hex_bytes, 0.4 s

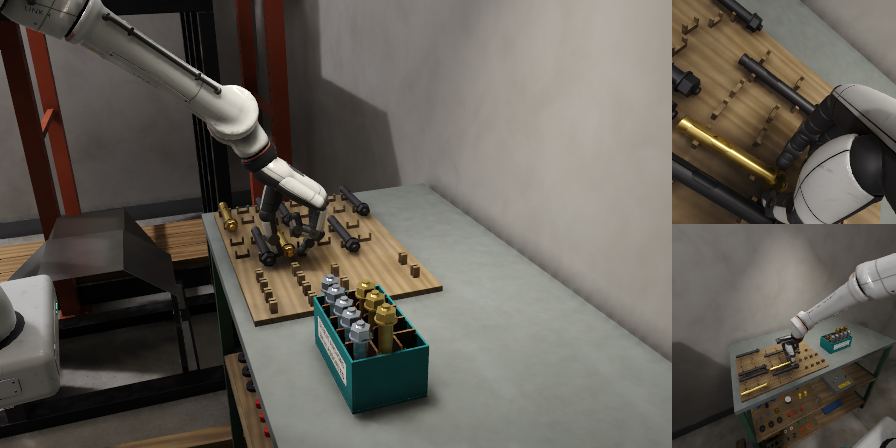R -101 515 1084, -15 99 -4, 94 15 31, 14, tips 21 41 176, 21 91 178, 9 62 106, -14 57 94, -30 55 84. Base. Camera 553, -1 40 92, 100 3 0

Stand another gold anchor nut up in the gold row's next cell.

7FA7E07F7800800800FFF80C8C17D281D75D7CD7FC7FB7A48018007B08038117BC800800800
